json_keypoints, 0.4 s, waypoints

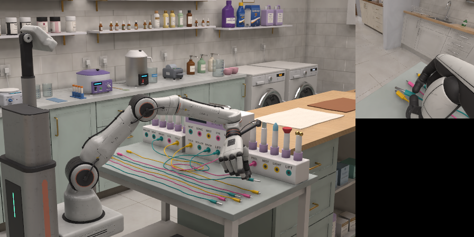R 561 -439 48, 4 -41 -91, -92 -36 13, 0, tips 24 51 155, 26 78 157, 9 64 89, -14 61 79, -31 59 72. Base. Camera -1011 -1598 746, 69 69 -22, 70 -71 0
{"arm": {"points": [557.0, -389.7, 157.5, 570.6, -435.7, 47.1, 552.2, -443.0, 49.6], "thumb": [24.4, 50.9, 155.2], "index": [25.9, 78.2, 157.3], "middle": [8.9, 64.4, 88.6], "ring": [-14.2, 60.7, 79.5], "little": [-31.0, 59.1, 72.2]}, "base": [0.0, 0.0, 0.000]}

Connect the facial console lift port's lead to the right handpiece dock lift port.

{"arm": {"points": [562.2, -414.9, 161.2, 593.2, -451.3, 50.7, 577.7, -463.8, 52.3], "thumb": [25.5, 60.9, 150.2], "index": [27.6, 68.2, 152.2], "middle": [8.9, 63.8, 88.9], "ring": [-14.6, 60.8, 79.4], "little": [-30.3, 58.9, 72.7]}, "base": [0.1, 0.1, 0.000]}
